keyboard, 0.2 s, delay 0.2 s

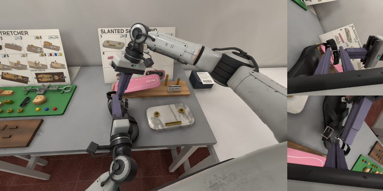R -107 388 357, -38 89 -27, -77 -46 -43, 2. L -121 384 316, -26 3 97, 26 -96 10, 28. Head -18 48. Camera 492, 0 74 67, 100 0 0

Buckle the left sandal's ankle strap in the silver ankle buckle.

R> a1 r1 s5 e3 x1 L> a2 s6 e2 x10
